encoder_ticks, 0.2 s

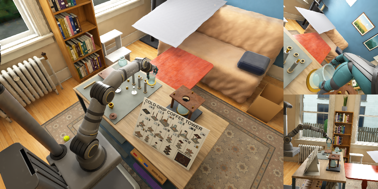R joints -15 38 -1 67 -12 35 19, 642 134 293, 8 1 -100, 100 4 8, 46, tips 13 6 105, 18 64 105, 4 65 105. Torso joints 586. Base. Camera 10 -432 1063, 45 48 -75, 72 -69 -1
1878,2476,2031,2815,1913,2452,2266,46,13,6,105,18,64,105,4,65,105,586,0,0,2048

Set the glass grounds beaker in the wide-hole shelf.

1870,2458,2027,2838,1907,2445,2275,31,13,17,104,17,57,104,3,61,104,586,22,-1,2060
